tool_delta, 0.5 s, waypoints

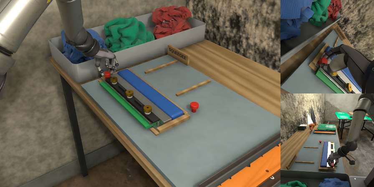R -139 522 905, 0 100 0, 84 0 55, 17, tips 11 25 104, 19 53 105, 3 54 104, -8 36 48. Base. Camera 582, -2 57 82, 100 3 0

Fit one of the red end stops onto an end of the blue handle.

R500499516500500500485t507543473i497476489m501477487r500500499 B500500500
